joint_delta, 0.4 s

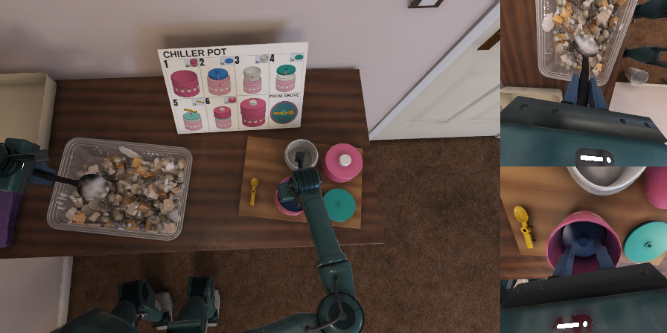R joints 108 78 -120 88 -85 77 1, 426 -501 931, 1 1 -100, 14 -99 -1, 38. L joints 102 31 -77 88 -77 105 -40, 477 123 1141, 0 -8 -100, -98 19 -1, 19. Torso joints 411. Base. Camera 263 -361 1904, 26 -1 -97, -6 -100 0

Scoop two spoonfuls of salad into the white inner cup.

R539505566450549552371540 L500499500499500500500491 B500500500
